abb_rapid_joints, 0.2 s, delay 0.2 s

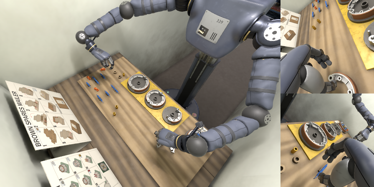R joints 65 48 -75 46 125 -98 -125, 524 -369 144, 1 24 -97, -44 87 21, 31, tips 15 24 124, 23 69 125, 6 70 126, -10 40 66, -22 39 59. L joints 41 34 -39 74 80 -74 -61, 571 197 93, 0 0 -100, -22 98 0, 36, tips 15 -21 125, 23 -72 125, 6 -73 126, -10 -40 66, -22 -39 60. Torso joints 786. Base. Camera 806 239 800, -39 -40 -83, -75 66 3
T_ROB_R: MoveAbsJ [65.0,48.4,-74.7,45.5,125.4,-98.0,-125.2], vmax, fine, tool0;
T_ROB_R: g_MoveTo 31.1;
T_ROB_R: Set_thumb [14.6,23.5,124.0];
T_ROB_R: Set_index [23.4,69.2,125.2];
T_ROB_R: Set_middle [6.2,70.0,125.9];
T_ROB_R: Set_ring [-10.0,40.1,65.9];
T_ROB_R: Set_little [-21.5,38.9,59.4];
T_ROB_L: MoveAbsJ [41.0,33.6,-39.1,73.6,79.5,-73.7,-60.8], vmax, fine, tool0;
T_ROB_L: g_MoveTo 36.1;
T_ROB_L: Set_thumb [15.4,-21.1,124.6];
T_ROB_L: Set_index [23.4,-71.7,125.5];
T_ROB_L: Set_middle [6.4,-72.6,125.7];
T_ROB_L: Set_ring [-9.7,-40.3,65.6];
T_ROB_L: Set_little [-21.6,-39.0,59.5];
Set_torso [786.3];
Set_base [0.0,0.0,0.0];

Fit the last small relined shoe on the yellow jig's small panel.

T_ROB_R: g_MoveTo 31.2;
T_ROB_R: Set_thumb [14.7,23.0,124.0];
T_ROB_R: Set_index [23.4,69.1,125.3];
T_ROB_R: Set_middle [6.2,70.1,125.8];
T_ROB_R: Set_ring [-10.1,40.2,65.6];
T_ROB_R: Set_little [-20.8,38.8,59.0];
T_ROB_L: MoveAbsJ [48.9,27.4,-43.2,57.5,84.6,-87.1,-88.2], vmax, fine, tool0;
T_ROB_L: g_MoveTo 36.5;
T_ROB_L: Set_thumb [15.6,-20.5,124.6];
T_ROB_L: Set_index [23.3,-71.7,125.4];
T_ROB_L: Set_middle [6.4,-72.7,125.6];
T_ROB_L: Set_ring [-9.8,-40.2,65.6];
T_ROB_L: Set_little [-21.0,-38.9,59.5];
